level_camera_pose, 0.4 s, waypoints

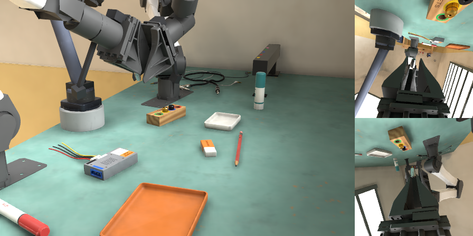R -93 182 877, 58 45 68, -76 -1 65, 13. L -80 202 893, -59 43 -69, 76 1 -65, 30. Camera 313, 0 32 95, 100 0 0
R477545469558545568424499565013 L480550473441543431576501435030

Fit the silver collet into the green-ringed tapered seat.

R481549469556556561427498569003 L487548478441543431576501436029
